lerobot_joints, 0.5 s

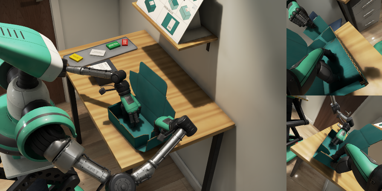R joints 54 44 -33 84 102 -94 -70, 499 -197 113, -2 17 -99, -15 97 17, 0, tips 15 39 123, 21 51 125, 7 51 124, -10 42 56, -22 42 51. L joints 52 36 -55 101 74 -67 -33, 464 28 17, 1 0 -100, -15 99 0, 54, tips 15 -12 124, 24 -82 125, 6 -81 125, -10 -41 65, -21 -39 59. Torso joints 227. Base. Camera -45 -1075 1255, 35 66 -66, 89 -45 2
{"right_j1.pos": 53.9, "right_j2.pos": 44.1, "right_j3.pos": -32.7, "right_j4.pos": 84.4, "right_j5.pos": 102.1, "right_j6.pos": -93.7, "right_j7.pos": -70.5, "right_grip.pos": 0, "right_thumb_x.pos": 14.8, "right_thumb_y.pos": 38.8, "right_thumb_z.pos": 123.0, "right_index_x.pos": 20.9, "right_index_y.pos": 50.9, "right_index_z.pos": 125.5, "right_middle_x.pos": 7.2, "right_middle_y.pos": 51.1, "right_middle_z.pos": 124.2, "right_ring_x.pos": -9.9, "right_ring_y.pos": 41.9, "right_ring_z.pos": 56.2, "right_little_x.pos": -21.8, "right_little_y.pos": 41.7, "right_little_z.pos": 50.7, "left_j1.pos": 52.3, "left_j2.pos": 35.7, "left_j3.pos": -55.3, "left_j4.pos": 101.0, "left_j5.pos": 74.1, "left_j6.pos": -67.1, "left_j7.pos": -32.9, "left_grip.pos": 57, "left_thumb_x.pos": 14.8, "left_thumb_y.pos": -12.0, "left_thumb_z.pos": 124.1, "left_index_x.pos": 23.9, "left_index_y.pos": -82.0, "left_index_z.pos": 125.2, "left_middle_x.pos": 6.2, "left_middle_y.pos": -81.0, "left_middle_z.pos": 124.8, "left_ring_x.pos": -9.9, "left_ring_y.pos": -40.7, "left_ring_z.pos": 64.7, "left_little_x.pos": -21.0, "left_little_y.pos": -38.9, "left_little_z.pos": 58.5, "t1.pos": 227.3, "forward.pos": 0.0, "left.pos": 0.0, "turn_left.pos": 0.0}

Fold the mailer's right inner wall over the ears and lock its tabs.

{"right_j1.pos": 65.8, "right_j2.pos": 39.0, "right_j3.pos": -45.5, "right_j4.pos": 93.8, "right_j5.pos": 86.6, "right_j6.pos": -97.5, "right_j7.pos": -52.9, "right_grip.pos": 0, "right_thumb_x.pos": 19.1, "right_thumb_y.pos": 64.2, "right_thumb_z.pos": 111.0, "right_index_x.pos": 19.3, "right_index_y.pos": 33.8, "right_index_z.pos": 117.3, "right_middle_x.pos": 5.4, "right_middle_y.pos": 41.6, "right_middle_z.pos": 118.8, "right_ring_x.pos": -10.4, "right_ring_y.pos": 41.2, "right_ring_z.pos": 56.9, "right_little_x.pos": -21.4, "right_little_y.pos": 41.7, "right_little_z.pos": 50.6, "left_j1.pos": 52.0, "left_j2.pos": 35.5, "left_j3.pos": -56.1, "left_j4.pos": 100.2, "left_j5.pos": 73.2, "left_j6.pos": -67.1, "left_j7.pos": -33.2, "left_grip.pos": 55, "left_thumb_x.pos": 14.8, "left_thumb_y.pos": -13.4, "left_thumb_z.pos": 124.3, "left_index_x.pos": 23.8, "left_index_y.pos": -81.4, "left_index_z.pos": 125.7, "left_middle_x.pos": 6.2, "left_middle_y.pos": -81.2, "left_middle_z.pos": 124.9, "left_ring_x.pos": -10.0, "left_ring_y.pos": -40.8, "left_ring_z.pos": 64.9, "left_little_x.pos": -20.6, "left_little_y.pos": -38.8, "left_little_z.pos": 58.5, "t1.pos": 226.4, "forward.pos": -0.1, "left.pos": 0.0, "turn_left.pos": 0.0}
